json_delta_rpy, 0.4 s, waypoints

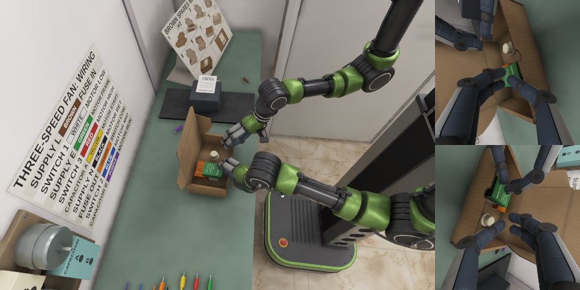R 468 -25 967, 71 44 -55, 43 34 84, 5, tips 0 -12 145, 12 10 146, -12 10 146. L 470 55 942, 63 -51 -58, -44 38 -81, 2, tips 0 8 144, 12 -11 147, -12 -11 147. Base. Camera 425 430 1706, 9 -52 -85, -99 -12 -4

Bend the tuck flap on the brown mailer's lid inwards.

{"right": {"position": {"x": 1.2, "y": 12.1, "z": -43.7}, "rotation": {"roll": 1.4, "pitch": 3.5, "yaw": -3.0}, "grip": 0.05, "thumb": {"thumb_x": 0.0, "thumb_y": -0.6, "thumb_z": 0.8}, "index": {"index_x": 0.0, "index_y": 0.5, "index_z": 0.2}, "middle": {"middle_x": 0.0, "middle_y": 0.7, "middle_z": 0.3}}, "left": {"position": {"x": -1.9, "y": -0.2, "z": -1.9}, "rotation": {"roll": -0.5, "pitch": 0.2, "yaw": -0.1}, "grip": 0.31, "thumb": {"thumb_x": 0.0, "thumb_y": 37.3, "thumb_z": 5.8}, "index": {"index_x": 0.0, "index_y": 0.0, "index_z": -0.2}, "middle": {"middle_x": 0.0, "middle_y": 0.6, "middle_z": -0.6}}}
